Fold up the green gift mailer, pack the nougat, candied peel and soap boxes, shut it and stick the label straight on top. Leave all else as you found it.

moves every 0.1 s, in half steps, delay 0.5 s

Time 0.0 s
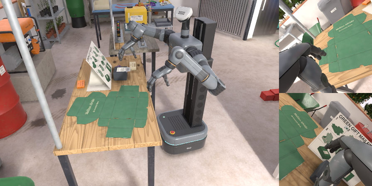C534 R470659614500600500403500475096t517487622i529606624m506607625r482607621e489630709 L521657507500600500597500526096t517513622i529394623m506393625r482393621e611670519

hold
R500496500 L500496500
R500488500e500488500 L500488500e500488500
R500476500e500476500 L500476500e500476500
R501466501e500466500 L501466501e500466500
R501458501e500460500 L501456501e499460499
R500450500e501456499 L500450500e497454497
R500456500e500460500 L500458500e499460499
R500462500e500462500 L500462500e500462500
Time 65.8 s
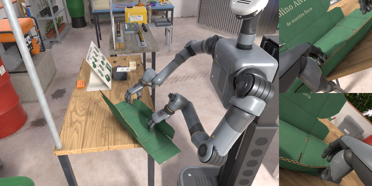C534 R480703528489599496405489470032t516522623i526571625m506570624r485571621e581631581 L517709479499598519596496526057t517490624i527417624m506416625r484417621e566666389

R545510466506496483500e494500497 Lr499493502
R549514479505496485500
R547516492505498485500
R520510501t501499501
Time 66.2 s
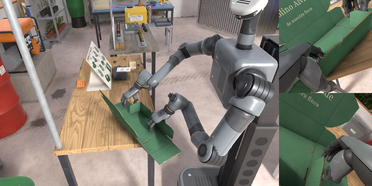C534 R478701515498600500406498467032t516522623i526571625m506570624r485571621e571632576 L517709479499598519596496526057t517490624i527417624m506416625r484417621e566666389

R469496507497502506500 Lm500499500r499493501
R436488519492504515500
R428490534491506517500
R429492544490506512500t499499500
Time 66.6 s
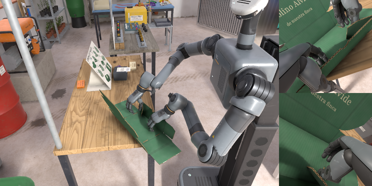C534 R488703507509600504407510464030t517524623i526571625m506570625r485571621e569632575 L517709479498598519596496526057t517490624i527417624m506416625r484417621e566666389

R429498552486508505500
R422502551482512498500t499500499 Lm500500501
R416506545476514492500 Lm500501500
R410506529476512489500
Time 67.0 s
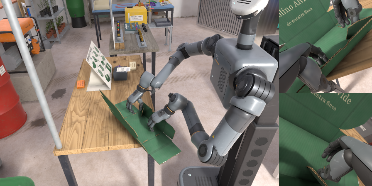C534 R485702508508600502407508465031t518523624i526571625m506570625r485571621e569632575 L517709479498598519596496526057t517490624i527417624m506415625r484416621e566666389

R402504512479510489500
R401504488485506492500
R404506466489504497500
R442506452496502498500e449500439 Lm500501500
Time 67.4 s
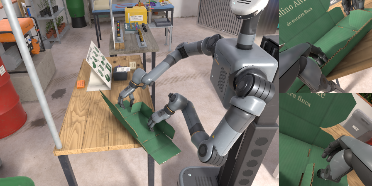C534 R470701518503600492404501471031t517523624i526571625m506570625r485571621e566631574 L517709479498598519596496526057t517490624i527417624m506415625r484416621e566666389

R508506449501500499500
R555504465507496496500 Lr499492501
R568500491513492491500
R564492504519486488500
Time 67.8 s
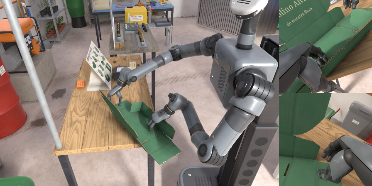C534 R450702520510596476403504477031t517523623i526571625m506570625r485571621e552631562 L517709479498598519596496526057t517490624i527417624m506416625r484417621e566666389

R564490501523482484500m500500499 Lr499492501
R563490488523482484500
R559492473517484489500i500498500 Lm500501500
R548500458507488499500
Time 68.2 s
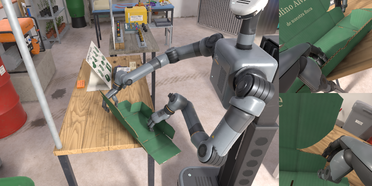C534 R449702510512596476403506476031t517523623i526571625m506570625r485571621e548632558 L517709479499598519596496526057t517490624i527417624m506416625r484417621e566666389

R538510446494496508500i500497499e517508512 Lr499491502
R521514443485502514500e520520506
R505518446481504515500
R492522450481504515500
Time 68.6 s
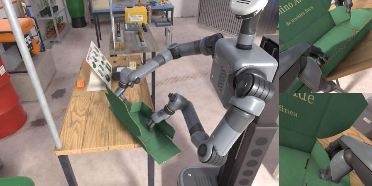C534 R464700511523597493407519468032t517523623i526572625m506570624r485571621e552627565 L517709479499598519596496526057t517490624i527417624m506416624r484417620e566666389

R486524453481502515500
R491512478491502508500
R502494523509498492500i500501501 Lm500499500
R505480555519496482500
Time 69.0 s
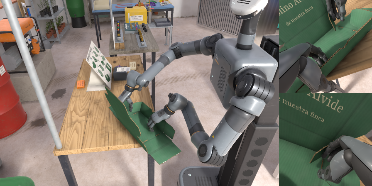C534 R472700501518598492408514465030t517523623i526569624m506571624r485571621e556629567 L517709479499598519596496526057t517490624i527417624m506416624r484416621e566666389

R499474564521494481500i500502501
R494466555519494482500
R487450542513496485500
R486430529509498489500
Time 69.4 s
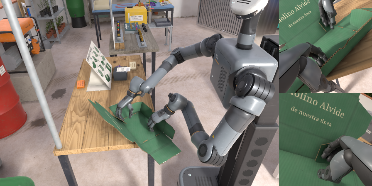C534 R472703492509598482406502465030t517523623i526569624m506571624r485571621e557634566 L517709479499598519596496526057t517490624i527417624m506417624r484416621e566666389

R489410518
R494424508e494458511
R494464503501500499500
hold
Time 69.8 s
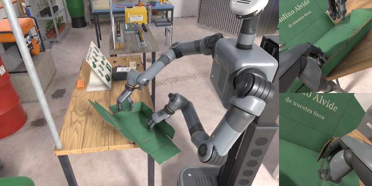C534 R472698504521598495408517464031t517523623i526571625m506571624r485571621e555627568 L517709479499598519596496526057t517490624i527417624m506416624r484416621e566666389

hold
hold
hold
hold
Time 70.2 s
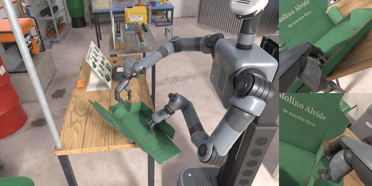C534 R471680508525597499410523464031t517523623i526571625m506571624r485571621e553617571 L517709479499598519596496526057t517490624i527417624m506416624r484416621e566666389

R494504500
hold
hold
R496504501 Lr499491502
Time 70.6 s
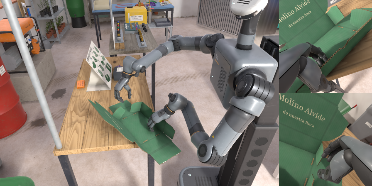C534 R471680508525597499410523464031t517523623i526571625m506571624r485571621e553617570 L517709479499598519596496526057t517490624i527417624m506416624r484416621e566666389

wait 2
Rt499493502i501509500m500504501r500501500
Rt499473501i502524498m500520500r499511500
Rt500457494i504541491m500539495r497528499
Rt501455485i505545483m500545488r496545490
Rt501467484i503531486m500536486r496542486
Rt500482488i502517489r497527487 Lr499491501
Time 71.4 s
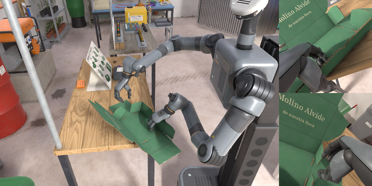C534 R471680508525597499410523464031t517523623i526571625m506571624r485571621e553617570 L517709479499598519596496526057t517490624i527417624m506416624r484416621e566666389

Rm500511493r499512493
Rr499507495
Rt500497496
Rm500501499
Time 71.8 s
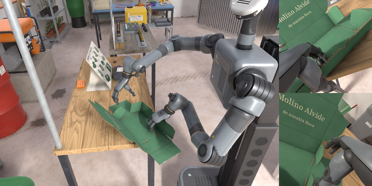C534 R471680508525597499410523464096t517482619i530612617m506608620r483600620e553617570 L517709479499598519596496526057t517490624i527417624m506416624r484416621e566666389

hold
R496504498
R501514486494510503500
R507524469488524508500
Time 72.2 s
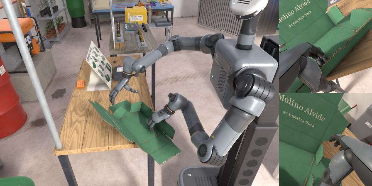C534 R471680508525597499410523464096t517464608i532629606m506630608r480628606e553617570 L517709479499598519596496526057t517490624i527417624m506416624r484416621e566666389

R513530461485530511500
R513530458484530512500
R512530459484528512500
R511530462484528512500
R507520475490518507500
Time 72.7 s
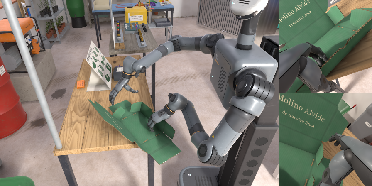C534 R471681507524597497408522466096t517463606i532629606m506631608r480630604e554618570 L517709479499598519596496526057t517490624i527417624m506416624r484416621e566666389

R500510489496506501500
hold
hold
R501512504
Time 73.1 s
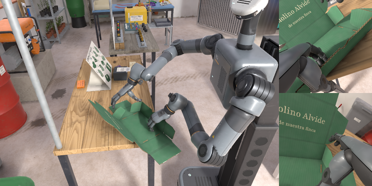C534 R474687497511597480401509488096t517463606i532629606m506631608r480630604e560628571 L517709479499598519596496526057t517490624i527417624m506416624r484416621e566666389

R508520509
R514520512
R515514513
R518510516 Lr499492502
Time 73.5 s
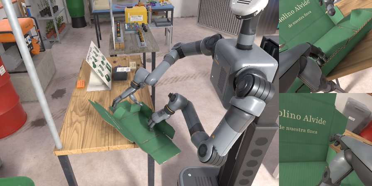C534 R475689494508597477400506493096t517463606i532629606m506631608r480630604e560630571 L517709479499598519596496526057t517490624i527417624m506416624r484416621e566666389

R521506516499500499500
R522506518
R522508518500500497500
R522510518502500496500
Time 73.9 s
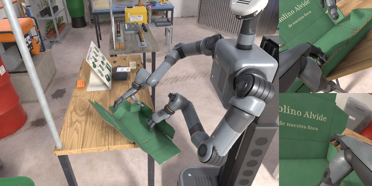C534 R477691495508597477400507493096t517463606i532629606m506631608r480630604e562631572 L517709479499598519596496526057t517490624i527417624m506416624r484416621e566666389

R519510515
R511508509m500499501
Rm500498501
hold
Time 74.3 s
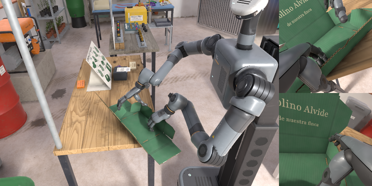C534 R482692499508597476400507493096t517463606i532629606m506632607r480630604e567630575 L517709479499598519596496526057t517490624i527417624m506416624r484416621e566666389

hold
R496504501
R497508503499498501500
R497514506498494510500
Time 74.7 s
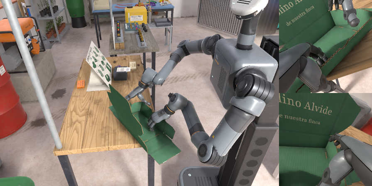C534 R487694502509597477401508493096t517463606i532629606m506632607r480630604e571628578 L517709479499598519596496526057t517490624i527417624m506416624r484416621e566666389

R498516507499492514500 Lr499491501
R497516506500496511500
R497512503498498507500
R497508500499500501500
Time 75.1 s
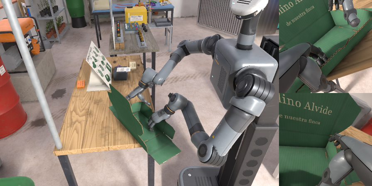C534 R487694502509597477401508493096t517463606i532629606m506631607r480630604e571628578 L517709479499598519596496526057t517490624i527417624m506416624r484416621e566666389

hold
hold
R493502498500502497500t500505503i499495505m500495505r501495504
R490502498500504497500 Lr499492501
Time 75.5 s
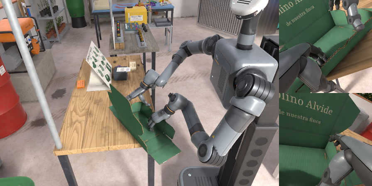C534 R487696503501597476401498489096t517463606i532629606m506631607r480630604e574630579 L517709479499598519596496526057t517490624i527417624m506416624r484416621e566666389

R490502498500504497500t500505504r500496504
R490504498500504497500t500502502i500499501m500498501r500497503
Rt500509506i500495503m500495502
Rt499517509i500490505m500493503 Lr499493502
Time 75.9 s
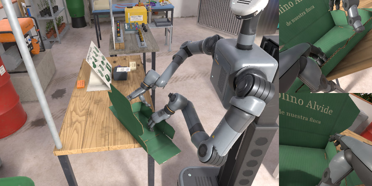C534 R487696503500597476401498489096t517463606i532629606m506631607r480630604e575631579 L517709479499598519596496526057t517490624i527417624m506416624r484416621e566666389

Rt499518509i500489505m500492503
Ri500494503
R496506498t500504502i500498501m500497502
Rt501483492i501509496m500503501
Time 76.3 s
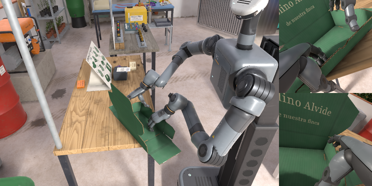C534 R486695503500597476400498493096t517469611i531625611m506628611r480624610e575631578 L517709479499598519596496526057t517490624i527417624m506416624r484416621e566666389

Rm500504501
R494504500m500504500
R494498505502490487500m500502500
R491494511504480478500e462444506
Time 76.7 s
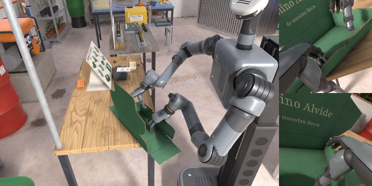C534 R486695503500597476400498493096t516487621i530614616m506621613r480624610e574632578 L517709479499598519596496526057t517490624i527417624m506416624r484416621e566666389

R489490515504474475500m500499501
R491490514504476475500
R494496508502484482500m500498501
Rm500497501
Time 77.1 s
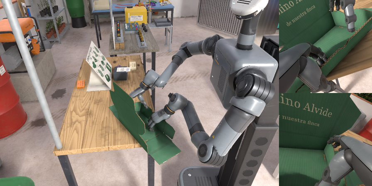C534 R486695503501597476400499492096t518478618i531623612m506626613r480624610e574632578 L517709479499598519596496526057t517490624i527417624m506416624r484416621e566666389

Rm500497501
hold
hold
Lt501492500
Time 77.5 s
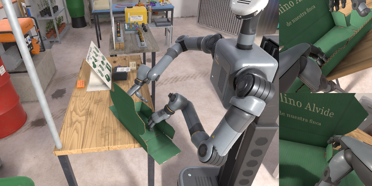C534 R485692506521596481405516474096t517470612i531623612m506626613r480624610e566620578 L517709479499598519596496526057t517490624i527417624m506416624r484416621e566666389

Rm500499501 Lt503479500
Lt503482501
Lt503482500
Rm500499501 Lt503481497
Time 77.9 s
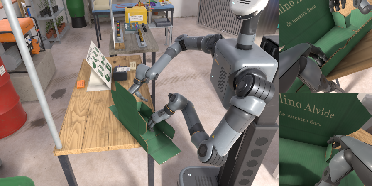C534 R485692506522596481405517474096t517470612i531623612m506624613r480624610e565619578 L517709479499598519596496526057t517490624i527417624m506416624r484416621e566666389

Lt504478495
Lt504476492
Lt504477490
Lt503483492
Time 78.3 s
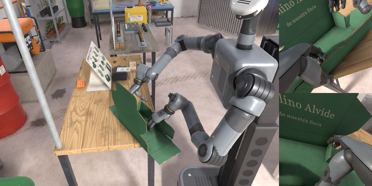C534 R485692506522596481405517474096t517470612i531623612m506624614r480624610e565620578 L517709479499598519596496526037t520470625i527417624m506416624r484416621e566666389

hold
hold
R485498495497504497500
R474494489494508497500
